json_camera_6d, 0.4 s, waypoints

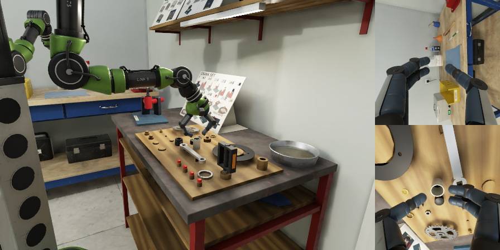R 37 42 897, -1 95 30, -97 6 -22, 38, tips 0 -28 130, 12 27 131, -12 27 131. L -724 -440 1332, -4 1 100, 0 100 -1, 30, tips 0 24 145, 12 -23 146, -12 -23 146. Base. Camera 1223, 1 -95 -30
{"right": {"position": [0.037, 0.042, 0.897], "rotation": [0.228, 0.298, -0.927, -0.974, 0.058, -0.221], "gripper": 0.038, "thumb": [0.000, -0.028, 0.130], "index": [0.012, 0.027, 0.131], "middle": [-0.012, 0.027, 0.131]}, "left": {"position": [-0.724, -0.440, 1.332], "rotation": [0.999, -0.002, 0.039, 0.002, 1.000, -0.006], "gripper": 0.030, "thumb": [0.000, 0.024, 0.145], "index": [0.012, -0.023, 0.146], "middle": [-0.012, -0.023, 0.146]}, "base": [0.000, 0.000, 0.000]}

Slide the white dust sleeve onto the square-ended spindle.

{"right": {"position": [0.037, 0.069, 0.907], "rotation": [0.222, 0.291, -0.931, -0.975, 0.061, -0.214], "gripper": 0.038, "thumb": [0.000, -0.028, 0.130], "index": [0.012, 0.027, 0.131], "middle": [-0.012, 0.027, 0.131]}, "left": {"position": [-0.724, -0.440, 1.332], "rotation": [0.999, -0.001, 0.039, 0.001, 1.000, -0.006], "gripper": 0.030, "thumb": [0.000, 0.024, 0.145], "index": [0.012, -0.023, 0.146], "middle": [-0.012, -0.023, 0.146]}, "base": [0.000, 0.000, 0.000]}
